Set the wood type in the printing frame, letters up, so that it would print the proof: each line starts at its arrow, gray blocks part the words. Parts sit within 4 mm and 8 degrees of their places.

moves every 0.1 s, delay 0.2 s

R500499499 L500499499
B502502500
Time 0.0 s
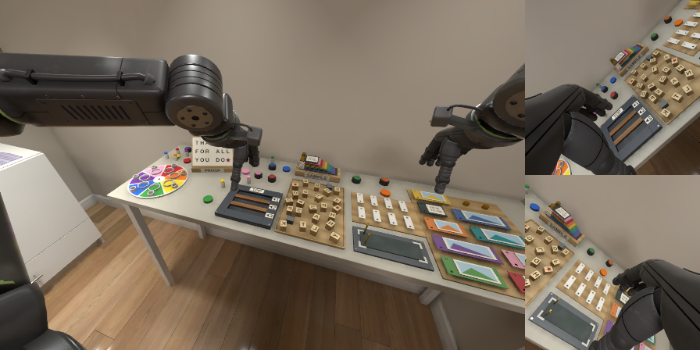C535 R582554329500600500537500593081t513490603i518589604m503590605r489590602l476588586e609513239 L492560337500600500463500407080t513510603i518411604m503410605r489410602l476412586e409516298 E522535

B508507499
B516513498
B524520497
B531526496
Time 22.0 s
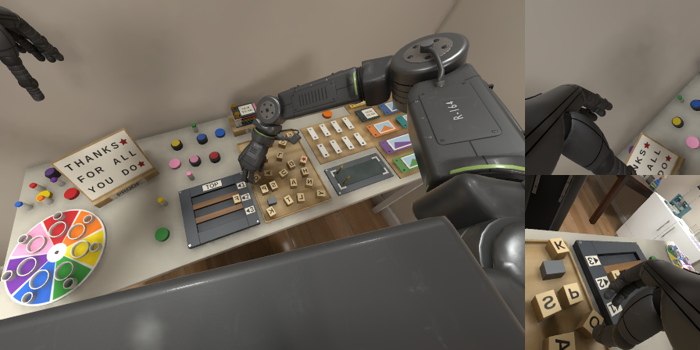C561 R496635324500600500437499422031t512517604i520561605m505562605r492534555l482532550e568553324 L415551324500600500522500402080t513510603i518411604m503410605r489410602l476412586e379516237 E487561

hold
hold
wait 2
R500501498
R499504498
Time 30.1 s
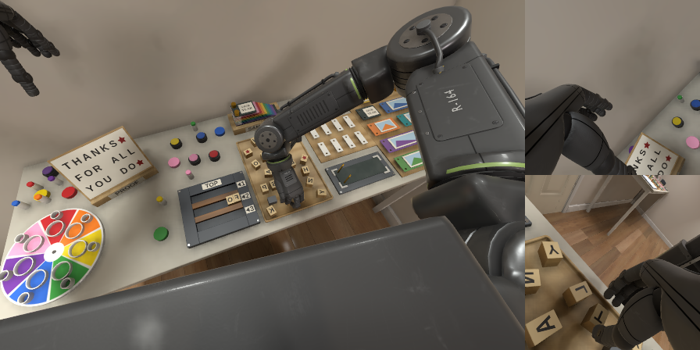C561 R521635307500600499549499413031t513517604i520562605m505561606r492534555l482533550e564545325 L415549324500600500522500402080t513510603i518411604m503410605r489410602l476412586e380515237 E487561

hold
R501502498
R501504498
R501505498
R501506499
R501506499
R501507499
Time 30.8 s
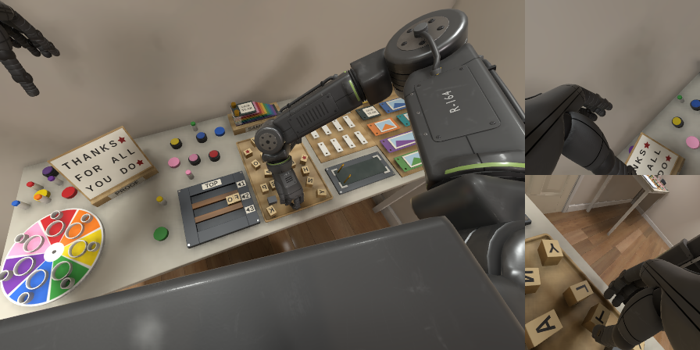C561 R521636306500600499549499413031t513517604i520562605m505561606r492534555l482533550e564546325 L415549324500600500522500402080t513510603i518411604m503410605r489410602l476412586e380515237 E487561

R501506499
R501504499
hold
hold
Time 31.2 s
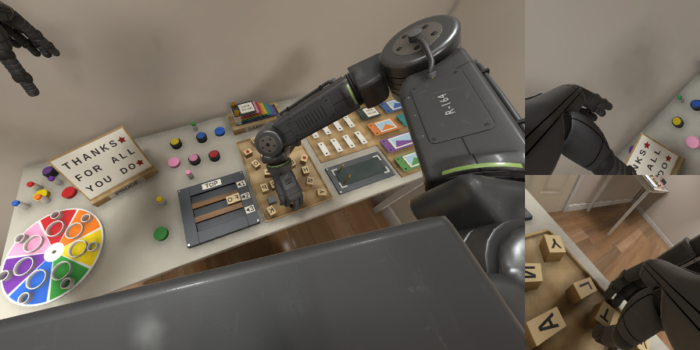C561 R521639306500600499549499413031t513517604i520562605m505561606r492534555l482533550e563548325 L415549324500600500522500402080t513510603i518411604m503410605r489410602l476412586e380515237 E487561

Ri500499500m500499500
Rt500505500i500495500m500494500
R501501499
Ri500495500m500495500
R501499499t500499500i500498500m500499500
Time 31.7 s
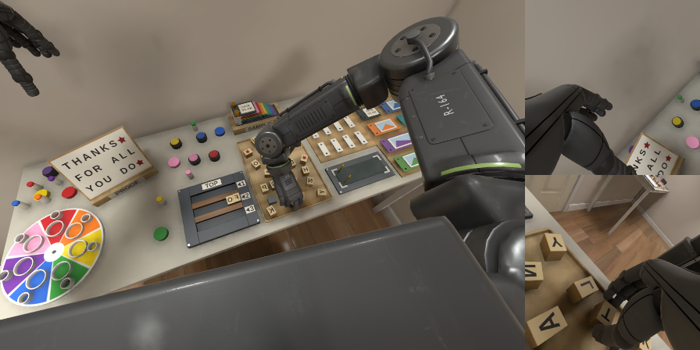C561 R521639306500600499549499413027t513519604i520559605m505558606r492534555l482533550e563548325 L415549324500600500522500402080t513510603i518411604m503410605r489410602l476412586e380515237 E487561

R500493500t500504499i499498499m500497499l500500499
R500486500t501509498i499496499m500495498r500500498l500500498
R500477500t501513497i499495499m500494498l501500498
R499471499m500495498r500500497l501500498e506480498
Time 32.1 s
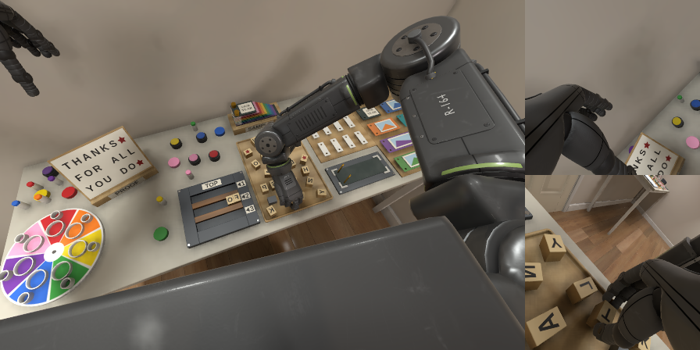C561 R521638306500600500549499413024t513520604i520556605m505556606r492534555l482533550e563548325 L415549324500600500522500402080t513510603i518411604m503410605r489410602l476412586e380515237 E487561

R493470501500501500500i500494499m500494498l501500498e500480499
R483474503500502500500r500500498e492484500
R468483507500504500500r500500498l500500498e476494503
R456492510500505500500r500500498l500500498e461497504
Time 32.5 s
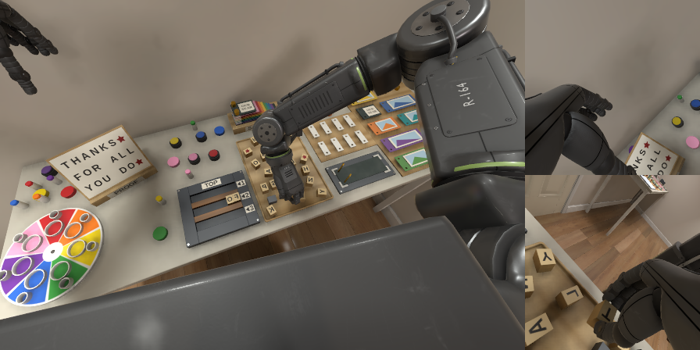C561 R520628307500600500549500413022t513522604i520556605m505556605r492534552l483533547e565542325 L415548324500600500522500402080t513510603i518411604m503410605r489410602l476412586e380515237 E487561

R444498513500506500500e449502503
R437502515500507501500r500500498l500500498e445508500
R436506515501507501500e447517497
R439509514501507501500e449522494
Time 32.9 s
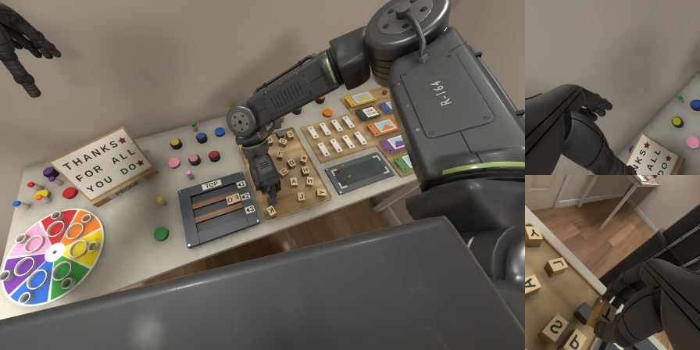C561 R503626311501600499543499410022t513521604i520556605m505556605r492534550l482533545e553541326 L415549324500600500522500402080t513510603i518411604m503410605r489410602l476412586e380516237 E487561

R450512511501506501500t501512497r499501498l500501499e456523493
R462514508501505501500e464522492
R478513505e477518494
R489509502e488511496
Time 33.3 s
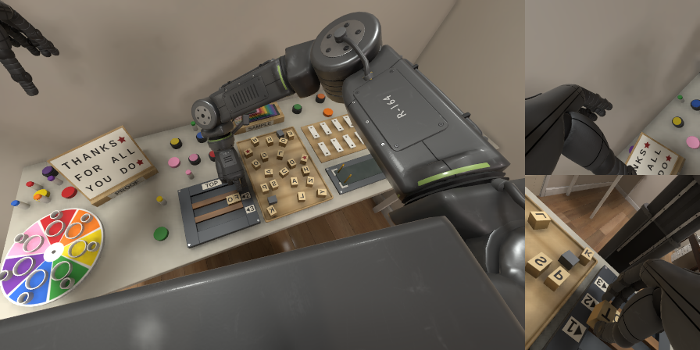C561 R482628316501600500536499407022t513521604i520556606m505556605r492534548l482534544e535546324 L415548324500600500522500402080t513510603i518411604m503410605r489410602l476412586e380515237 E487561

R497505500e495505498
hold
hold
hold
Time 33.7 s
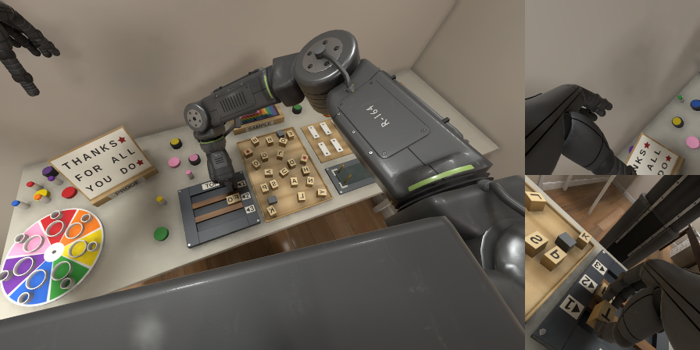C561 R478632317500600500534500406022t513521604i520556606m505556605r491535548l482534543e529551322 L415549324500600500522500402080t513510603i518411604m503410605r489410602l476412586e380515237 E487561

hold
R502502499500499500500
R502504499
R502505499500499500500
R502506499
R503506500
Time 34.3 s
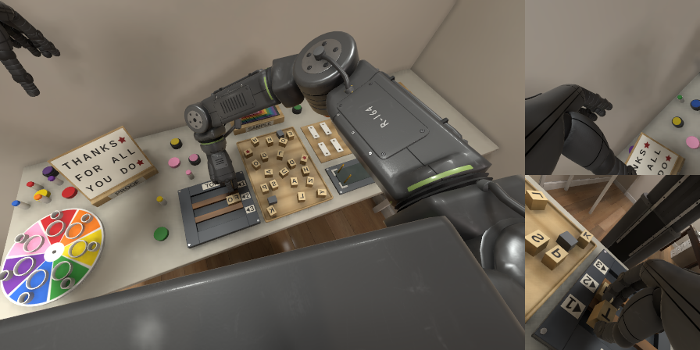C561 R478633317500600500535500406022t513521604i520556606m505556605r491535548l482534543e528552322 L415549324500600500522500402080t513510603i518411604m503410605r489410602l476412586e380515237 E487561

R503506500
R502505500
R502505499
R502505499
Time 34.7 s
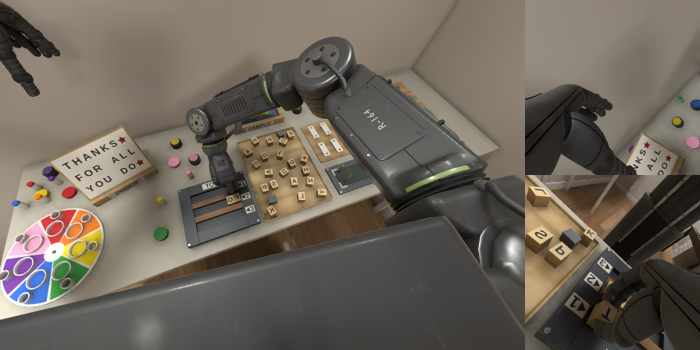C561 R478635317500600500535500406022t513521604i520556606m505556605r491535548l482534543e528554322 L415549324500600500522500402080t513510603i518411604m503410605r489410602l476412586e380515237 E487561

R502506500
R502505500
hold
R502501499
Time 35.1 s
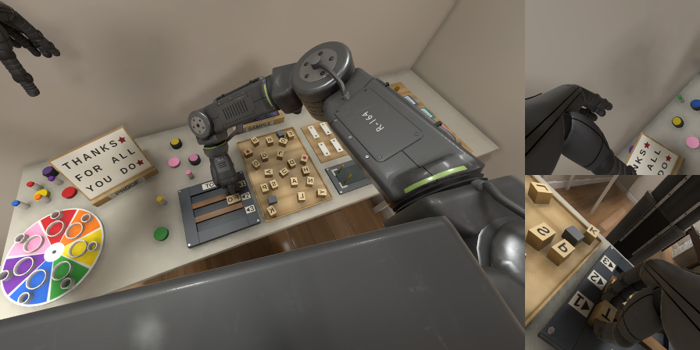C561 R479638317500600500535500406022t513521604i520556606m505556605r491535548l482534543e528555322 L415549324500600500522500402080t513510603i518411604m503410605r489410602l476412586e380515237 E487561

hold
hold
R501500499t501511497r500501499l500501500
R501501499t500505499i500498499m500498499r500501500
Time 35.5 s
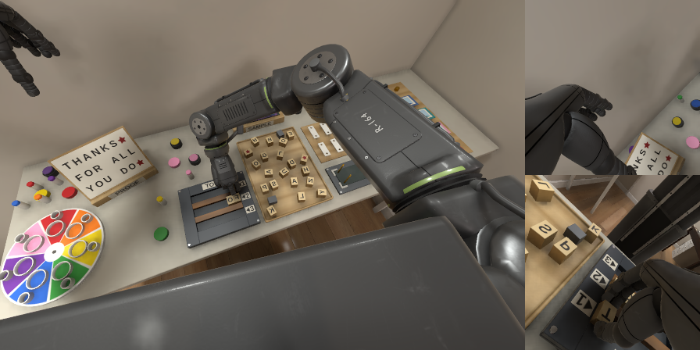C561 R479638317500600500535500406022t513521604i520556606m505556605r491535548l482534543e528556322 L415549324500600500522500402080t513510603i518411604m503410605r489410602l476412586e380515237 E487561

Rt500499500i500501500m500501500r500499500l500499500
R501500499t500499500r500499500l500499500
R501495499t500499500i500502500m500502500
R501488499t500498500i500503500m500503500
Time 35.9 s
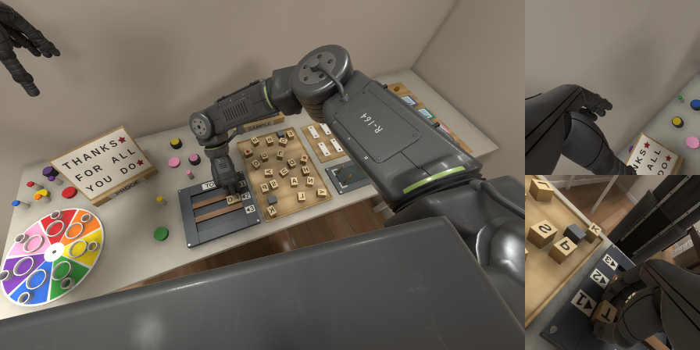C561 R479639317500600500535500406023t513520604i520556605m505556605r491535548l482535543e528556322 L415549324500600500522500402080t513510603i518411604m503410605r489410602l476412586e380515237 E487561

R502479500t500497500i500504500m500504500e504483502
R504474500500502500500i500504500m500504500r500500501l501500501
R510474501500507500500t500499500
R518477503500514500500r500500504l501499504
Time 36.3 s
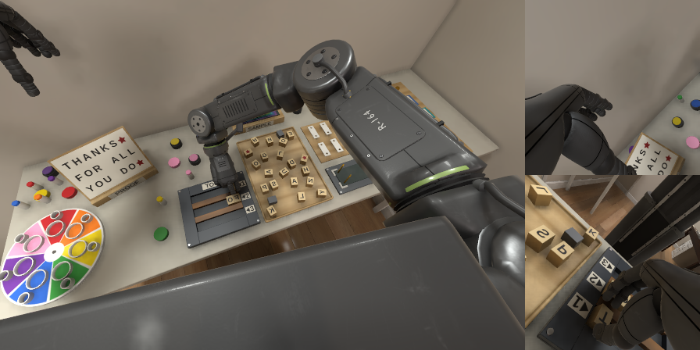C561 R479635317500600500535500406028t513518604i520559605m505559605r491534548l482534543e529553322 L415549324500600500522500402080t513510603i518411604m503410605r489410602l476412586e380515237 E487561

R529485507500523500500l500499503e542485509 Le500500501
R537492509499530500500e551486507
R544497510499535500500r500501503l500500501e563491504
R547499510499538500500l500500501e571502500
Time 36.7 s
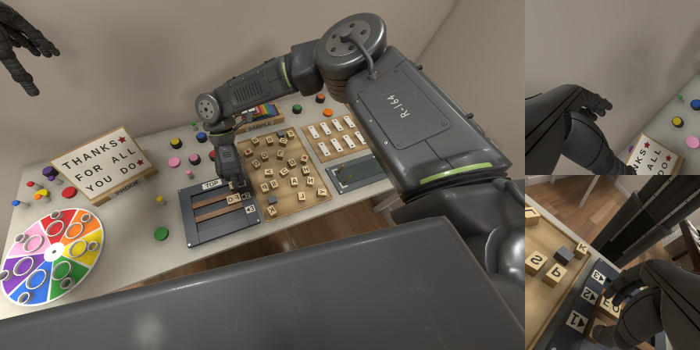C561 R484627318500600501520501402032t512517604i520562605m505562605r492534551l482533546e539546325 L415549324500600500522500402080t513510603i518411604m503410605r489410602l476412586e380515237 E487561

R548500510500540500500r500500503e580511493
R549500510500540500500l500500501e577509486
R549499511500540500500l501500501
R548499511500540500500l501500501e569504474
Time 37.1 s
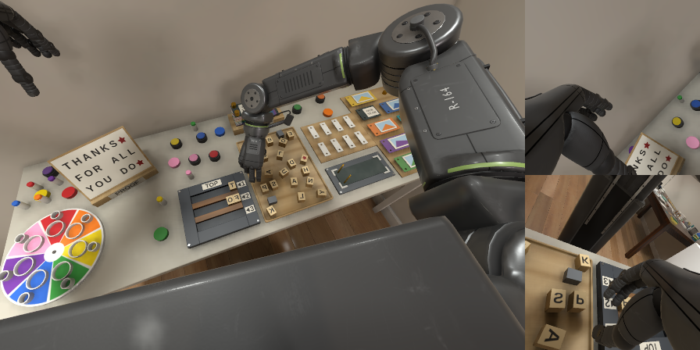C561 R500627322500600500474500403032t512517604i520562605m505562605r492535554l482533547e563546325 L415549324500600500522500402080t513510603i518411604m503410605r489410602l476412586e380516237 E487561

R548500511500540500500r500500501l501500501e563505469
R548503510500539500500l500500502e557502466
R546507510500538500500e551505465
R542512509500535500500e542510465
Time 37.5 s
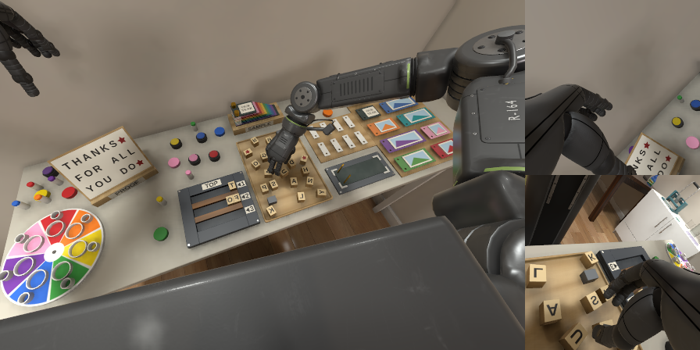C561 R517627327500600501430500428032t512517604i520562605m505562605r492534555l482533549e589547316 L415549324500600500522500402080t513510603i518411604m503410605r489410602l476412586e380516237 E487561

R535516507500529500500
R527517506500522500500
R516516503500514500500
R508512501500507500500
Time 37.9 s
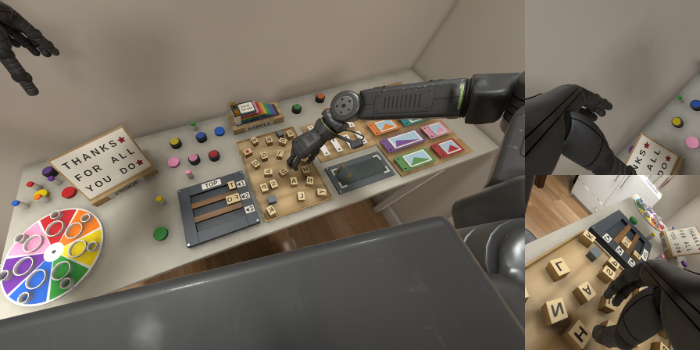C561 R532630330500600500406500465032t512517604i520562605m505562605r492534556l482533550e605549304 L415549324500600500522500402080t513510603i518411604m503410605r489410602l476412586e380515237 E487561

R503507500
hold
hold
hold
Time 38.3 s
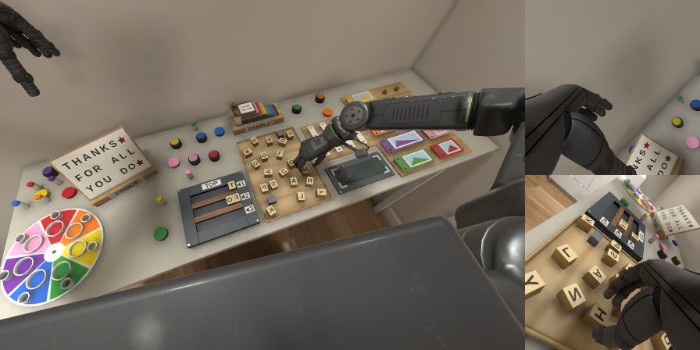C561 R537635331500600500403500478032t512517604i520562605m505562605r492534556l482533550e608552301 L415549324500600500522500402080t513510603i518411604m503410605r489410602l476412586e380515237 E487561

hold
hold
R499499499
hold
R499499499
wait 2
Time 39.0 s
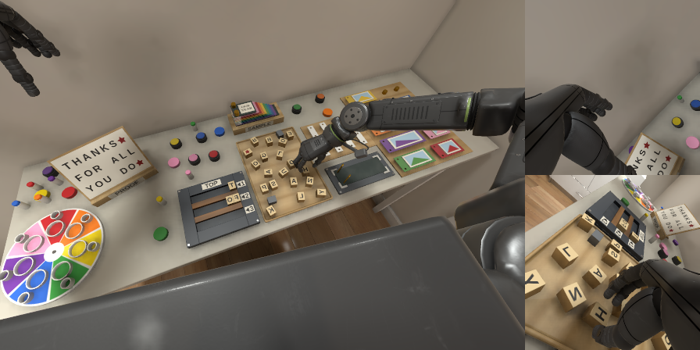C561 R537635331500600500403500477032t512517604i520562605m505562605r492534556l482533550e608552301 L415549324500600500522500402080t513510603i518411604m503410605r489410602l476412586e380515237 E487561

R499500499500501500500
R497502499
R497504499500502500500
R498506499
R499506499
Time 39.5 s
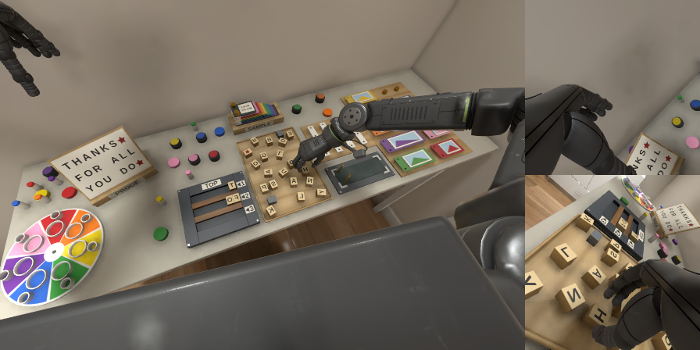C561 R536636331500600500402500478032t512517604i520562605m505562605r492534556l482533550e608552301 L415549324500600500522500402080t513510603i518411604m503410605r489410602l476412586e380515237 E487561

R500506499
R500506499
R500505499
R500503499
